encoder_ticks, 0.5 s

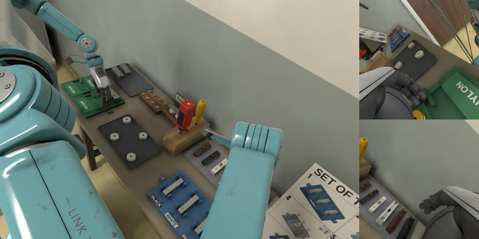R joints 118 101 -114 124 69 -57 29, 405 -441 264, 0 0 -100, 100 0 0, 96, tips 15 -12 123, 21 106 124, 4 106 125. L joints 67 56 -100 103 100 -35 -61, 363 192 39, 0 0 -100, 0 100 0, 39, tips 14 -20 125, 25 -74 126, 7 -74 125. Torso joints 338. Base. Camera 42 -502 706, 56 44 -71, 73 -66 17
3394,3191,756,3454,2833,1394,2373,96,15,-12,123,21,106,124,4,106,125,2806,2690,907,3220,3190,1649,1360,39,14,-20,125,25,-74,126,7,-74,125,338,0,0,2048

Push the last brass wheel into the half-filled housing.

3394,3191,756,3453,2833,1394,2374,96,15,-12,123,21,106,124,4,106,125,2789,2714,934,3191,3245,1621,1280,40,15,-19,125,24,-74,126,7,-75,125,338,0,0,2048
